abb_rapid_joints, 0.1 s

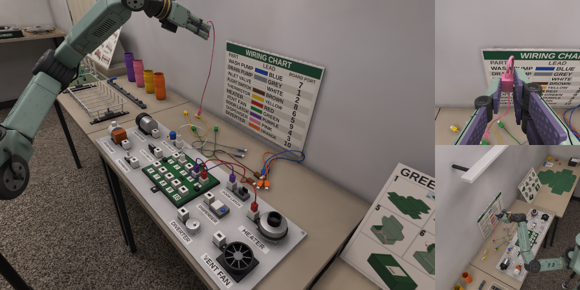R joints -49 110 53 89 113 80 -42, 874 9 1292, 89 -2 -45, -2 -100 0, 15. Torso joints 621. Base. Camera 311 -679 1450, 57 60 -57, 74 -67 3
MoveAbsJ [-48.7,110.4,52.6,88.9,112.6,80.3,-42.2], vmax, fine, tool0;
g_MoveTo 15.1;
Set_torso [620.7];
Set_base [0.0,0.0,0.0];

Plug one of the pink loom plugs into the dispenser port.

g_MoveTo 0.1;
